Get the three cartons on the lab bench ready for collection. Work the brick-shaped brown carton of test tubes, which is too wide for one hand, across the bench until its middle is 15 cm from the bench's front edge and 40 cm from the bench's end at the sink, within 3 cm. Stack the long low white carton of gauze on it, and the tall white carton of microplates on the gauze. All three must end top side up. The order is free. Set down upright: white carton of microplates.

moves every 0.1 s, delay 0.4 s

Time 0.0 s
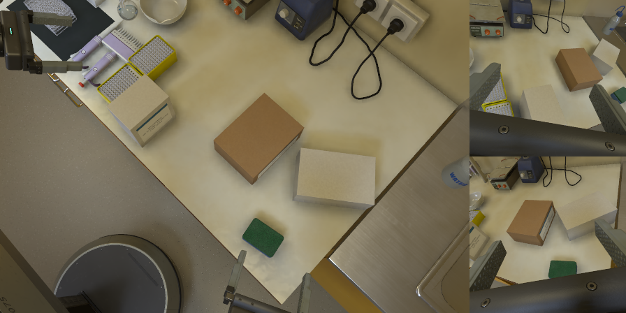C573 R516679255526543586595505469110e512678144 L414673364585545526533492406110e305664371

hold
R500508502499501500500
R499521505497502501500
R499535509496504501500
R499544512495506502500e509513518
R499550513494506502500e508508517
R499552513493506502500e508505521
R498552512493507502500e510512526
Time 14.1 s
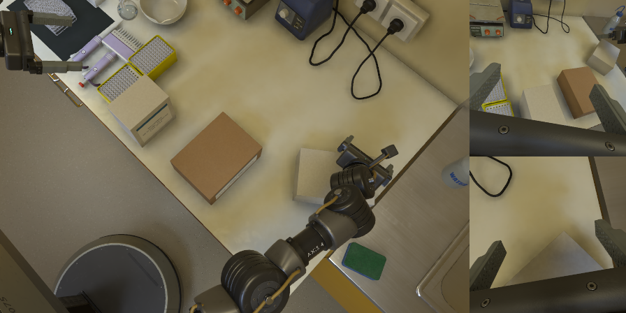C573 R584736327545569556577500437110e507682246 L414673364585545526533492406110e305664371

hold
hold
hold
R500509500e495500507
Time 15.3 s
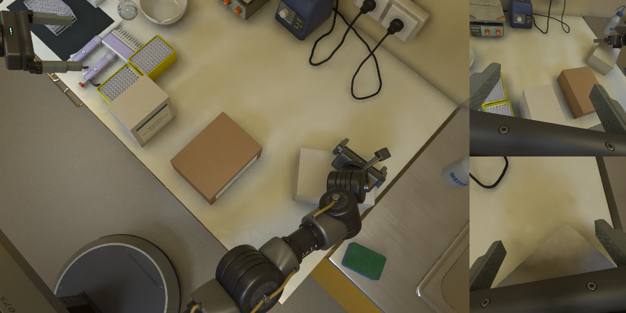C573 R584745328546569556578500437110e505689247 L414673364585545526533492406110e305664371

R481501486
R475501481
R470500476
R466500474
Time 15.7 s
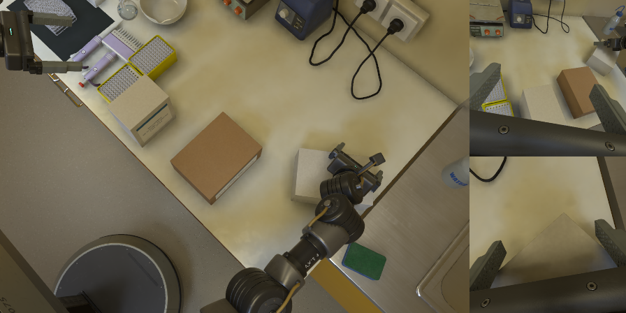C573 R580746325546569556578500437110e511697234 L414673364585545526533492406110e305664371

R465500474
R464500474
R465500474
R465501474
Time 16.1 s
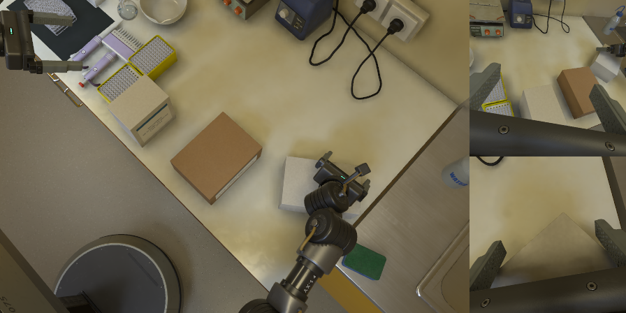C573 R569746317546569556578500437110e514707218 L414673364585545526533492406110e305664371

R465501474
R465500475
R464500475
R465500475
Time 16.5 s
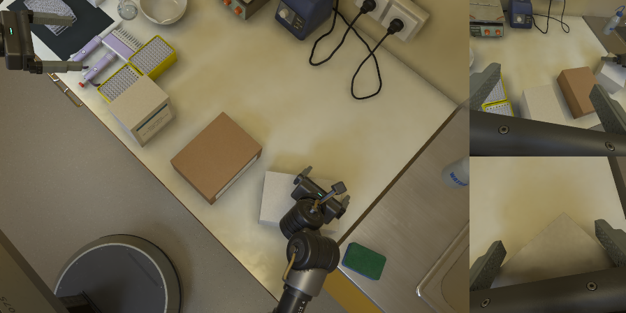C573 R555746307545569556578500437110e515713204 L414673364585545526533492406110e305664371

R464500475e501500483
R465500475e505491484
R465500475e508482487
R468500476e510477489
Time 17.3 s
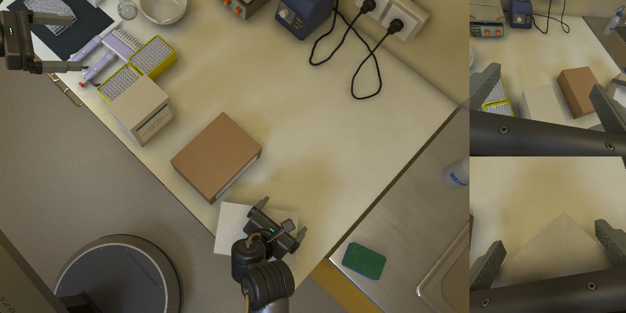C573 R528746287545569556578500437110e516713191 L414673364585545526533492406110e305664371

hold
R501498500 L500498500
R501493500e500492500 L500492500e500492500
R500484500e500484500 L500484500e500484500
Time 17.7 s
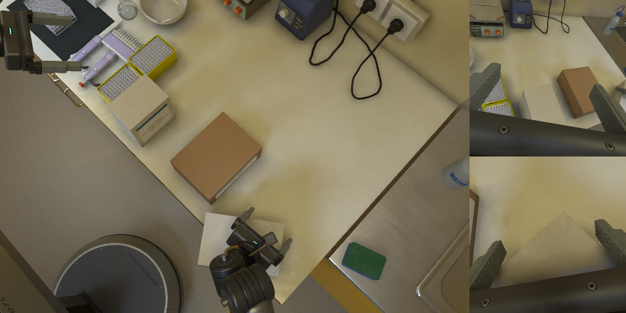C573 R520746281545569556578500437110e518706189 L414673364585545526533492406110e305664371

R500476500e500477501 L500476499e500477500
R500470500e502473503 L499471499e501474500
R500472500e501474502 L499473499e501475500
R500474500e501475501 L500475500e501476500
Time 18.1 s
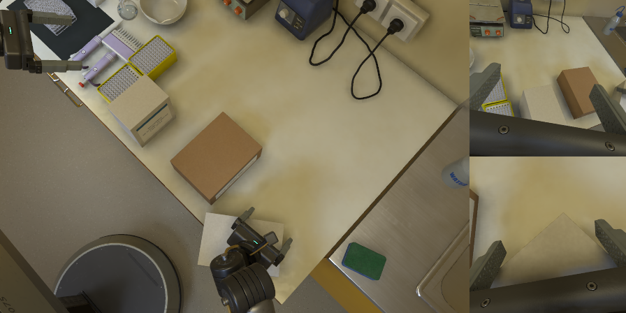C573 R521745281545570556578500437110e519705189 L414672364585545526533492406110e305663371

R500477500e500476501 L501477500e500477500
R500477500e500477500 L500477500e500477500
R500478500e500478500 L500477500e500477500
R500479500e500479499 L500478500e499478500
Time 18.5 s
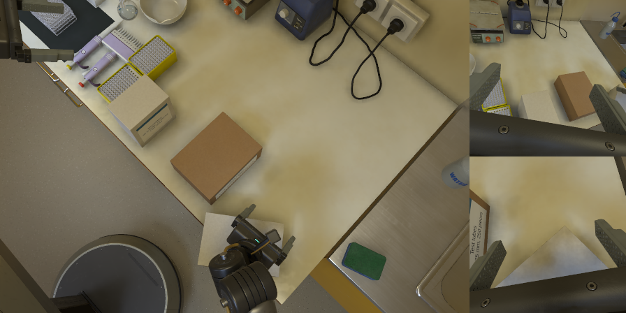C573 R521733281545570556578500437110e519693190 L414660364585545526533492406110e306651371

R500484500e498482497 L500484500e498481500
R500492500e498490496 L500492500
hold
hold
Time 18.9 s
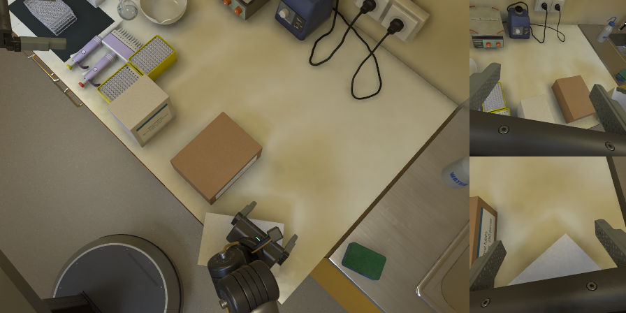C573 R521725281545570556578500437110e519686190 L414652364585545526533492406110e306644371

hold
hold
hold
R494499495504499503500
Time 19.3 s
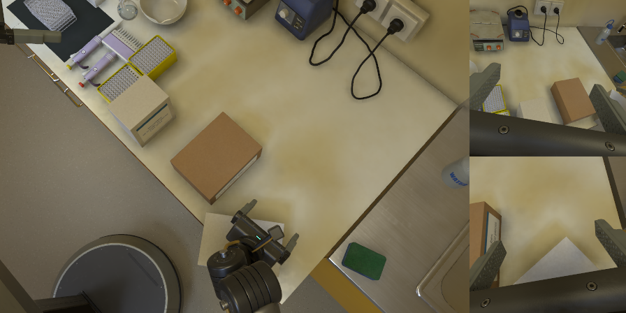C573 R521721281545570556578500437110e518681189 L414648364585545526533492406110e305639371

R487499491509498507500
R481499487513497511500
R478498486515497512500
R477498486516497513500
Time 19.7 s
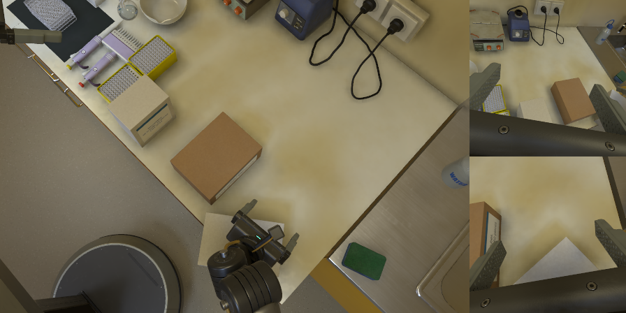C573 R520721282545569556578501437110e518681187 L414648364585545526533492406110e305639371

R477498487517498513500 L499500500
R477498487517499512500
R478499487517500512500
R479500487518500512500
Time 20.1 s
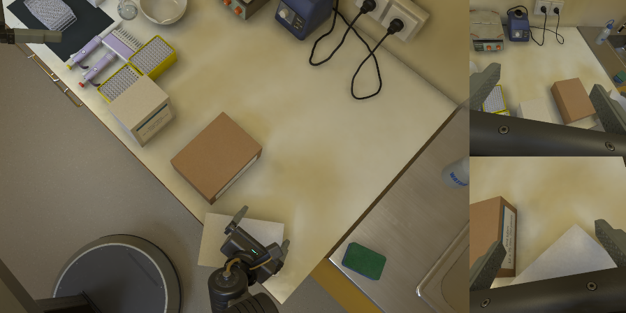C573 R513721276533565569578522442110e513685167 L414648364585545526533492406110e305639371

R480501487518501511500
R481502486518503511500
R482503487518505510500
R483504486518506509500
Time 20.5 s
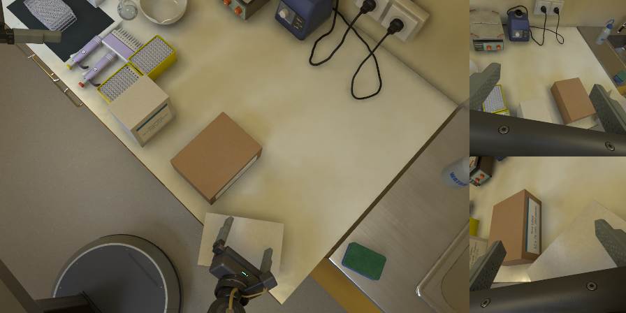C573 R505721272523554581573545449110e507686153 L414648364585545526533492406110e305639371

R482505485518507508500
R481505483518509507500
R480506482517511507500
R479507482516513507500
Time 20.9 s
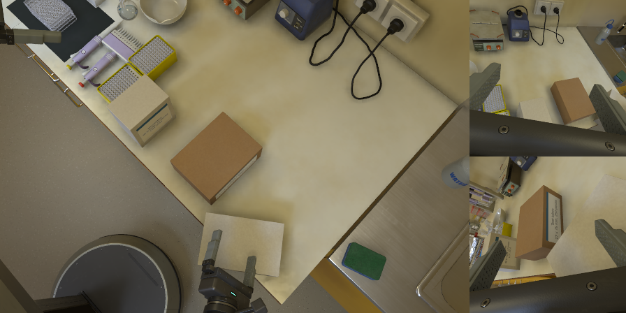C573 R497722266519535592562569462110e494692138 L414648364585545526533492406110e305639371

R478508483515514506500
R477509485513515506500
R477510488512515507500
R477512491511516508500e436532508
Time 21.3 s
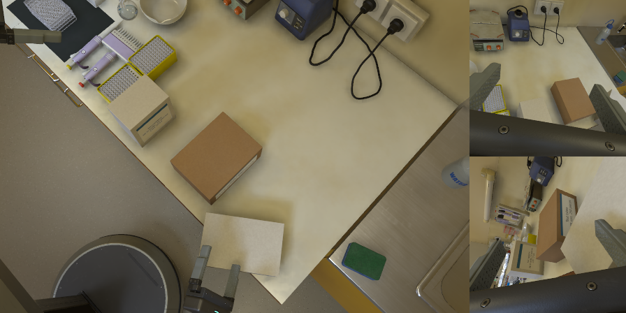C573 R490723260526517595551581471110e482700132 L414648364585545526533492406110e305639371

R478513495510517507500e436531514
R480514499510517507500e435529521
R482516502509517507500
R484517505509517508500
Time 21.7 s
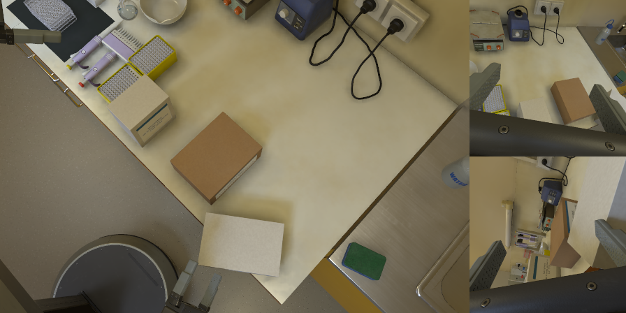C573 R481727254543503590538590478110e458714130 L414648364585545526533492406110e305639371

R486517508509517508500
R490517511508517507500
R494517513507518507500
R498517515507518507500
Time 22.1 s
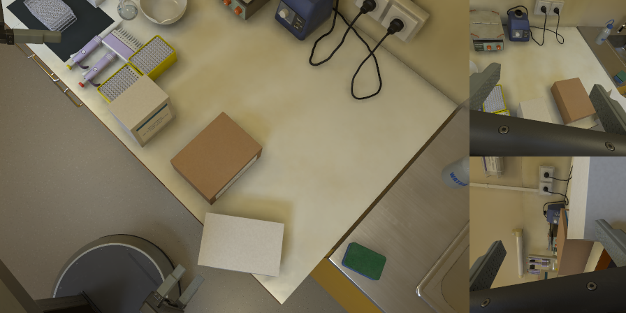C573 R473732252563497578524596484110e432725137 L414648364585545526533492406110e305639371

R502517516507518506500
R506517516507518505500
R509518515506517505500
R509523512504512504500e492505543
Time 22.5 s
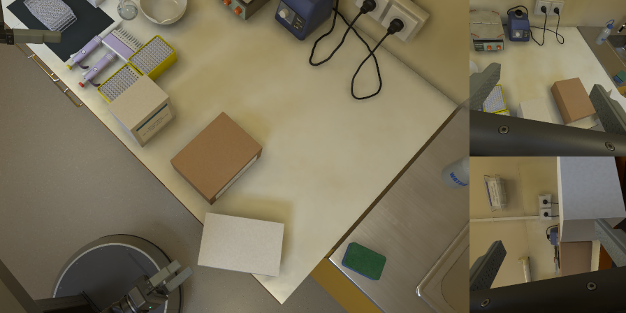C573 R469740257582497557510599491110e406733159 L414648364585545526533492406110e305639371

R508526508502506502500e504505527
R506518503e506504512
R503508500500501501500e502501505
hold
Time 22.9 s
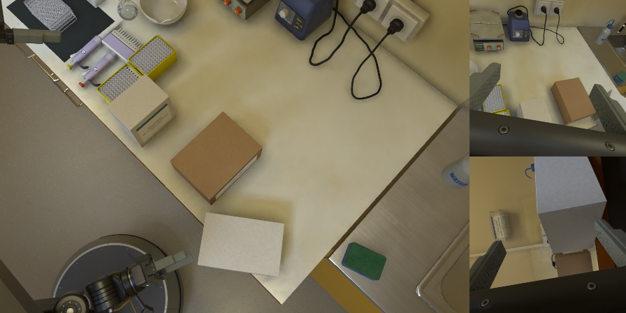C573 R471747263593499536502600499110e397736180 L414648364585545526533492406110e305639371

hold
hold
R510500503
R519500506
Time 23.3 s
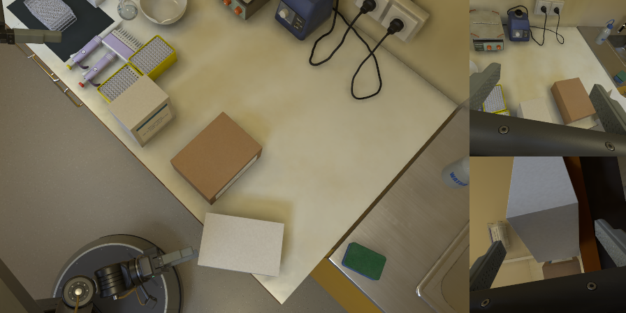C573 R473753265594499533501600500110e399736183 L414648364585545526533492406110e305639371

R525500507
R524501507
R516500504
R505500502500499500500
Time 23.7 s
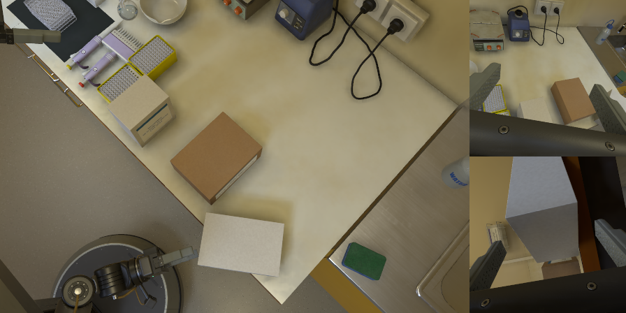C573 R475753265594499533501600500110e401737184 L414648364585545526533492406110e305639371

R500499500
R499499500500500500460
R500500499500500500460
R500500500500500500460
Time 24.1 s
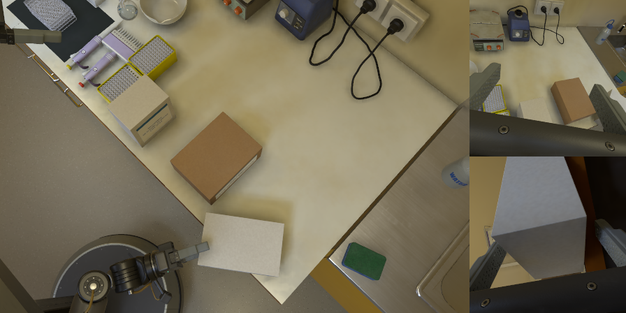C573 R483754268594499533501600500110e405739186 L414648364585545526533492406110e305639371

R501500500500500500460
R500500500500500500460
R500500500500500500460
R500500500500500500490
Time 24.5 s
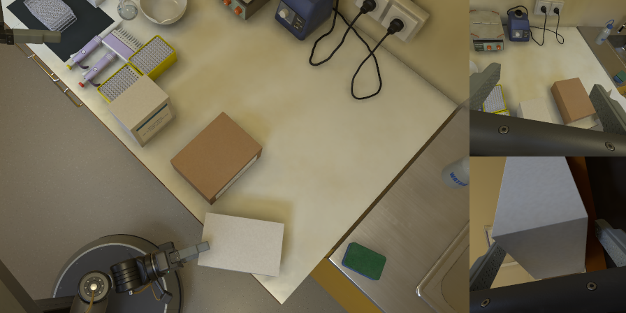C573 R483754268594499533501600500101e405739186 L414648364585545526533492406110e305639371

R500499500500500500490
R500500500500500500490
hold
hold
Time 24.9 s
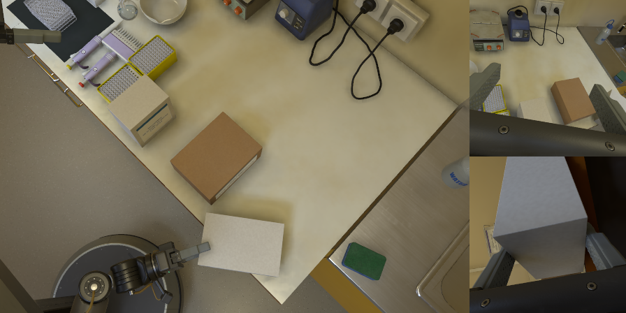C573 R483754268594499533501600500078e405739186 L414648364585545526533492406110e305639371

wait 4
R501500499
hold
hold
R500486499
R500471499
R500457500
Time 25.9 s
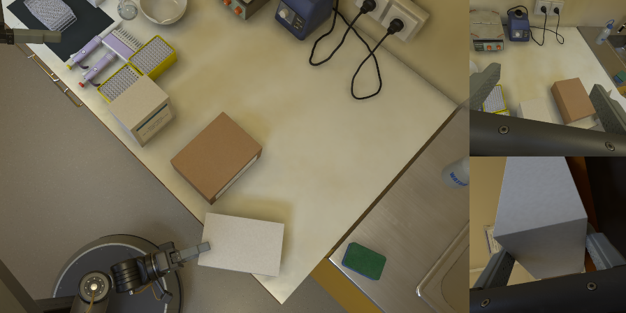C573 R483754268594500533500600500078e405739186 L414648364585545526533492406110e305639371

R499453501501499499500
R497455508501494499500
R494463517500488498500
R494477524500484498500
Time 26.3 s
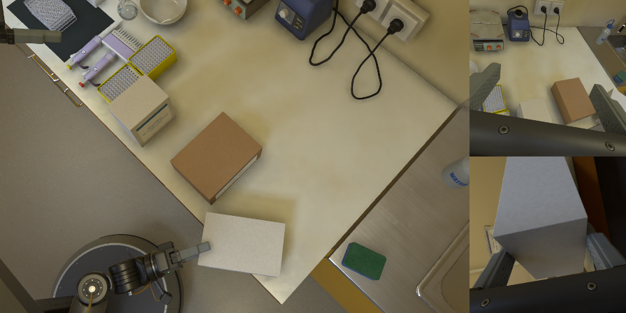C573 R483747268594501533499600500078e405738184 L414648364585545526533492406110e305639371

R493489527501482499500
R492496527501481499500
R491498527500480499500
R490499527500480499500
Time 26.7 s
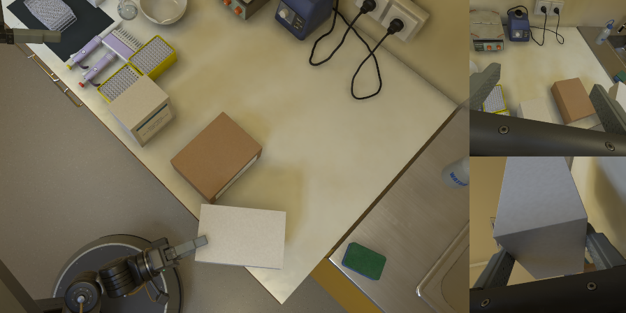C573 R482732271591501541499600500078e406739183 L414648364585545526533492406110e305639371

R491498526501481499500
R490499526501481499500
R491499526500481499500
R490499526500480499500
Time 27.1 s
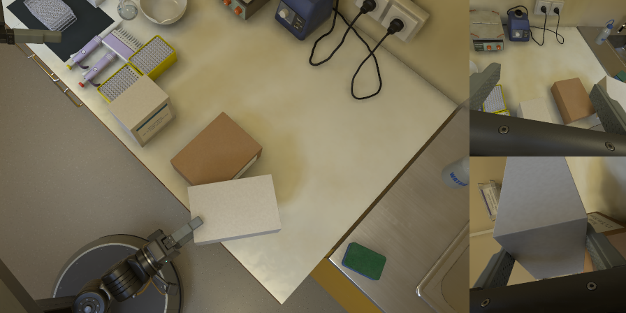C573 R478729283575500566500600500078e421741177 L414648364585545526533492406110e305639371

R490499525500481500500e549495498
R491499522501483500500e545494501
R492499520501485500500e538494503
R494499516501487499500e530494503
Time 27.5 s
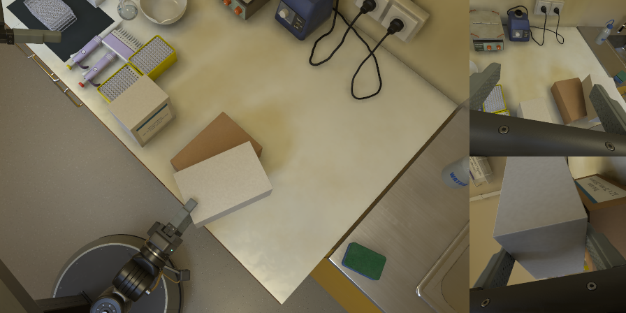C573 R474729292558500581500600500078e433741175 L414648364585545526533492406110e305639371

R495499511500491499500e521495503
R498499506500495500500
hold
R500498500
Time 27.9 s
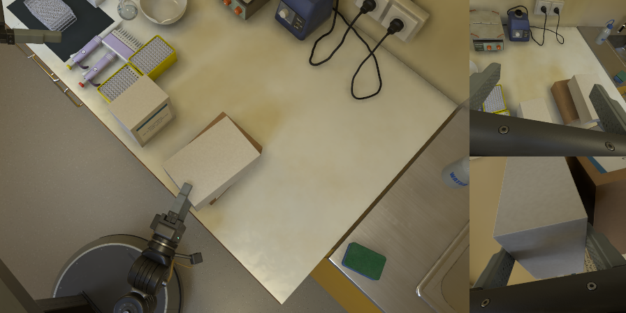C573 R470728302537500593500600500078e450738175 L414648364585545526533492406110e305639371

R500498500502500499500
R500499500
hold
hold
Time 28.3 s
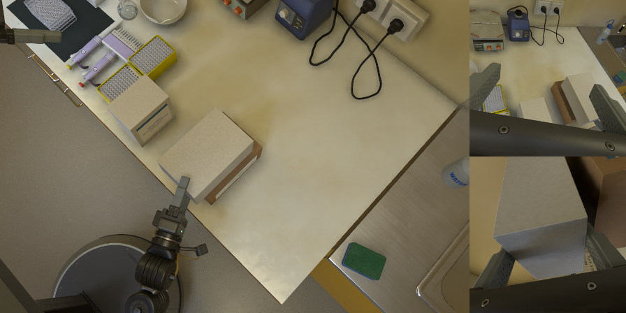C573 R469729305528501596500600499078e456737176 L414648364585545526533492406110e305639371

R500504500
R500509499
R499513499
R500512500500500500532
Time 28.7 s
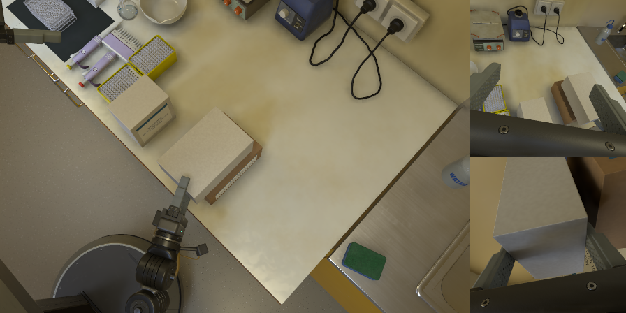C573 R469728305528500596500600500078e456737176 L414648364585545526533492406110e305639371

R500508500
hold
hold
hold
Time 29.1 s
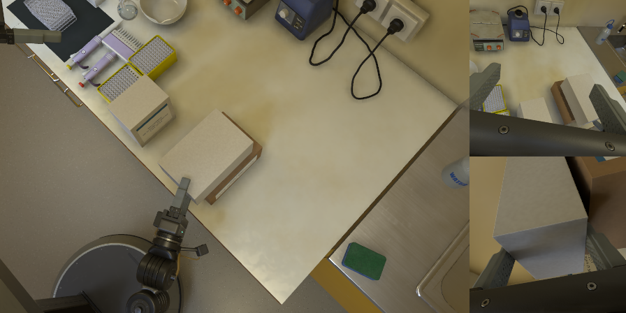C573 R469732305528500596500600500078e455737175 L414648364585545526533492406110e305639371

hold
R499501499
R492501492
R484499485
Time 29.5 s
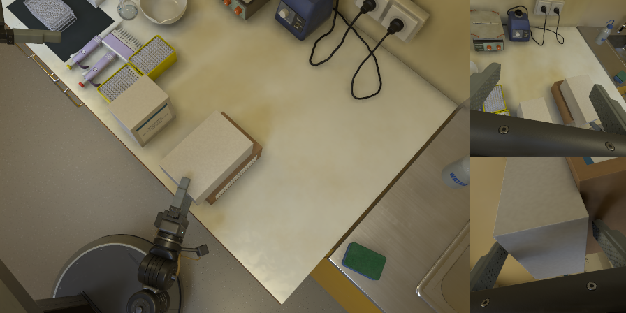C573 R469733305528500596500600500110e455737175 L414648364585545526533492406110e305639371

R480493485
R481485491
R484476501
R488473508
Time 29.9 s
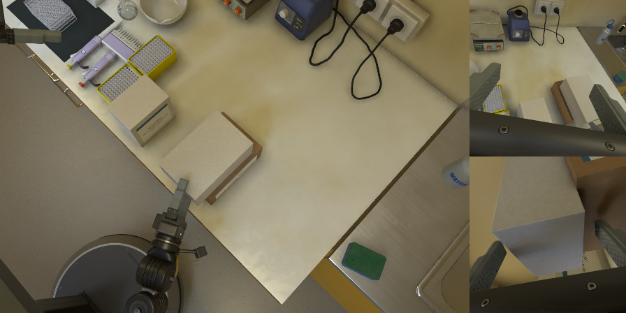C573 R466734302528500596500600500110e453737173 L414648364585545526533492406110e305639371

R496477513
R503486514
R509493513
R512497513
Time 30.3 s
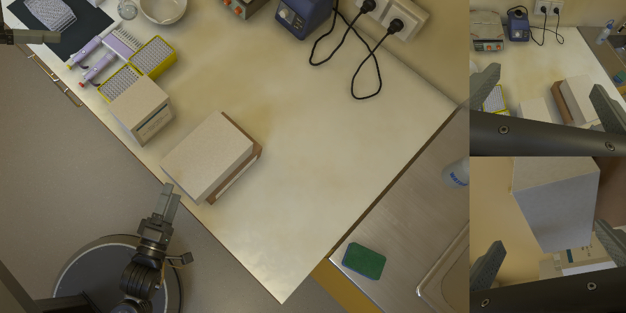C573 R460727300528500596500600500110e449738172 L414648364585545526533492406110e305639371

R513499513
R512500513
R508500508
R504500504
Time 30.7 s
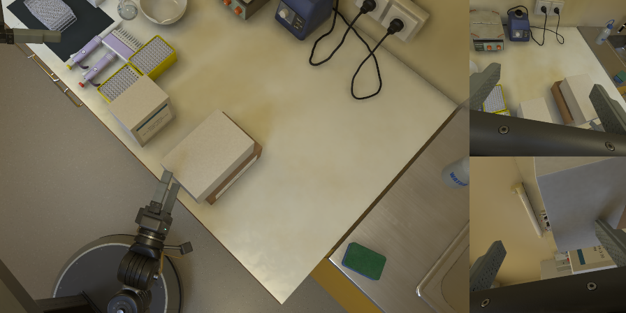C573 R462722306528500596500600500110e451739179 L414648364585545526533492406110e305639371

hold
hold
hold
R491496489
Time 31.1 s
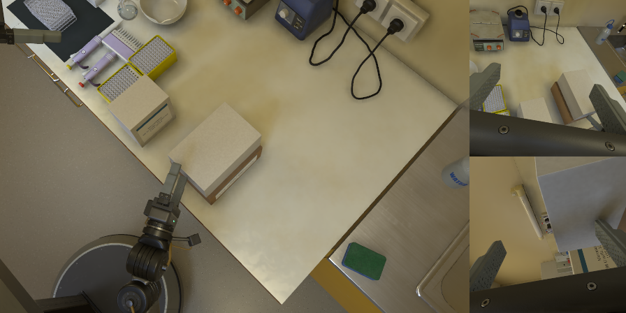C573 R465722310528500596500600500110e453739182 L414648364585545526533492406110e305639371

R484492477499500499500
R493495465495498494500
R509501459491496489500
R524507459488495487500
R533510461487495486500
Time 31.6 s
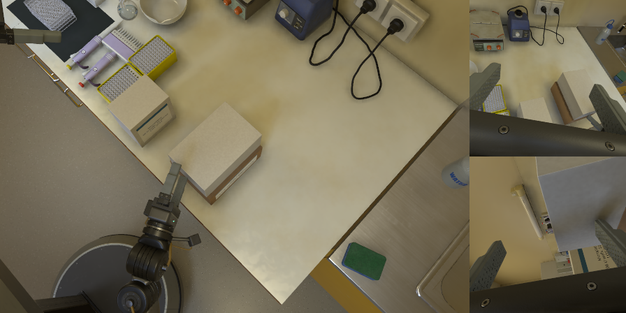C573 R463721308528500596500600500110e451739179 L414648365585545526533492406110e305639371

R539510467487494486500
R543509472487494486500e561452468
R547508477487494486500
R550509480487495486500
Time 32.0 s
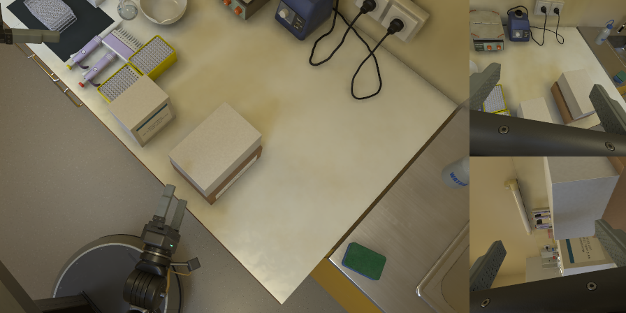C573 R466721294525507597513599490110e460734166 L414648364585545526533492406110e305639371

R555510482487495486500
R555510484487495486500
R555509485487494486500
R554509486486494486500
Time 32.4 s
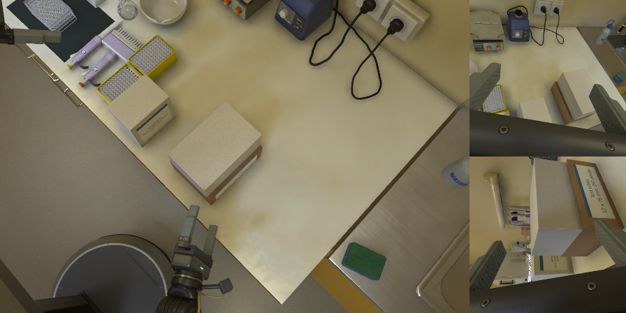C573 R485725281519521596536589473110e487711151 L414648364585545526533492406110e305639371

R554508486486495486500
R554508486487495486500
R555509485487495486500
R555509485487494486500
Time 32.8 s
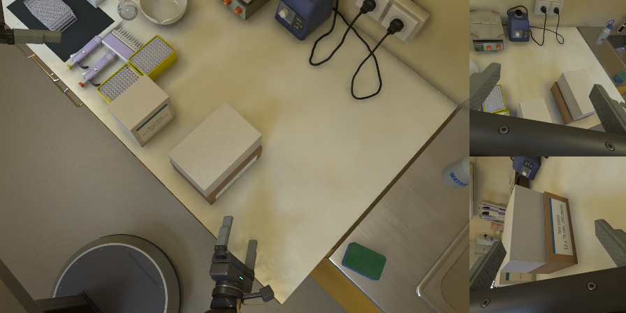C573 R507729275518534592555575462110e500694148 L414648364585545526533492406110e305639371

R554509485486494486500
R555508484486495485500
R556508485487495485500
R556508485487495486500
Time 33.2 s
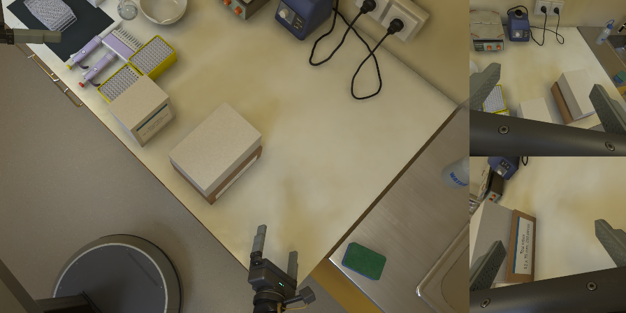C573 R527732270519545587569557455110e504687149 L414648364585545526533492406110e305639371

R554508485487495487500
R552507485488496487500
R545507488489496489500
R538505490491497491500
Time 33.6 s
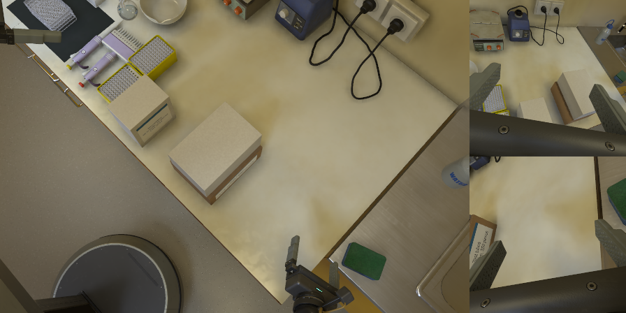C573 R549736264523556580582533453110e509683153 L414648364585545526533492406110e305639371

R530504492493498493500
R524503493495499494500
R514502496497499496500
R505500498
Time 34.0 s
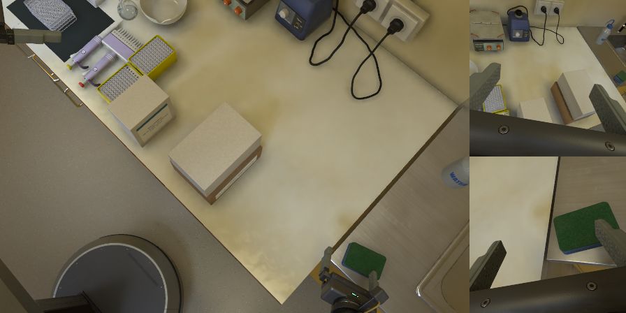C573 R572739259529565571589509456110e514680163 L414648364585545526533492406110e305639371

hold
hold
hold
R502514504
